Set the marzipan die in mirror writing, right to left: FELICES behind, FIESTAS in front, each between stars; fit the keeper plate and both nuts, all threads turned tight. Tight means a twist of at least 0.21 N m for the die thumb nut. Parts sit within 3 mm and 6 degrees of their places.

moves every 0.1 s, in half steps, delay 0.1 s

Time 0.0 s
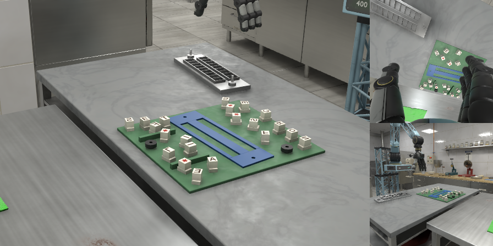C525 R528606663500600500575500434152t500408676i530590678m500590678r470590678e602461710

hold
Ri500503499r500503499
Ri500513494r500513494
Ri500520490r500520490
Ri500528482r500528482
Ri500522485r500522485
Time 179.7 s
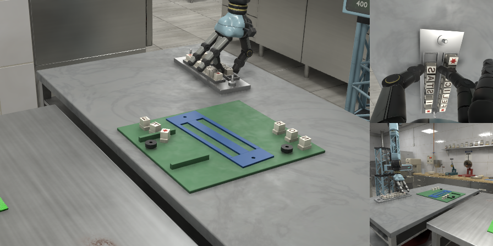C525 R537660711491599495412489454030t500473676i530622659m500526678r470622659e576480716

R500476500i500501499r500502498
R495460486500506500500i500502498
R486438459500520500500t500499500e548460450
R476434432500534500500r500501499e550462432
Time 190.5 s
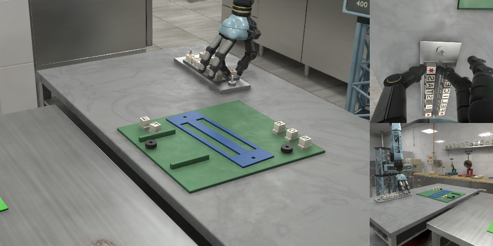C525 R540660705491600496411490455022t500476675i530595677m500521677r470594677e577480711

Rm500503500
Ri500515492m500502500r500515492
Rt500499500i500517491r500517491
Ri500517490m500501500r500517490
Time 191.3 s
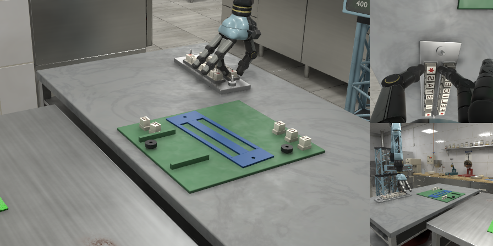C525 R540660705491600496411490455029t500473676i530621660m500525677r470620661e577480711

R502486500i500504496r500505496
R502476500i500503497r500503497
R493458488
R480434464500496500500r500505496
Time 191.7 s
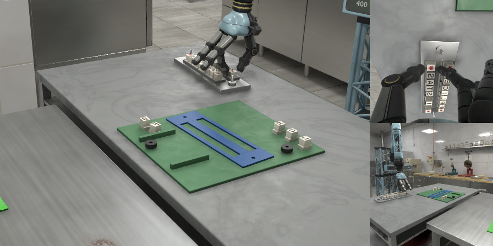C525 R539655704491599495411490455029t500473676i530624657m500525677r470619662e582476709

R465436435500494500500r500505496
R451466409500492500500r500508493
R442494395500492500500r500504496
R439502392500490500500m500501501
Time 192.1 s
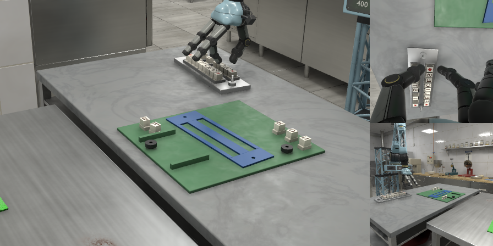C525 R529646687491599495414490450029t500473676i530624657m500525677r470625657e587474695

R441498390500488502500
R443498393500488502500
R441500392500488502500
R439500392500490502500
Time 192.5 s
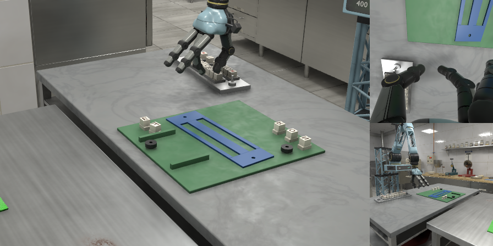C525 R516646663492599494419490443030t500473676i530624657m500526678r470625657e584481681

R441498392498488501500e489538439
R443498393498488501500e488540443
R441500392497488503500
R440500394499490504500
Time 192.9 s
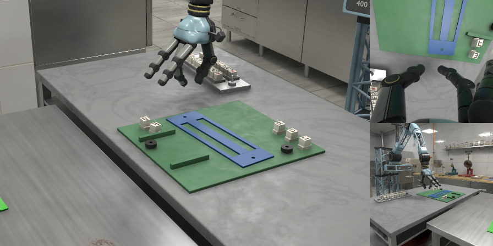C525 R503646640492599493424489436030t500473676i530624657m500526678r470625656e581490668

R441500392500490502500
R441498392498490501500
R443502399498492501500
R449508409498494501500
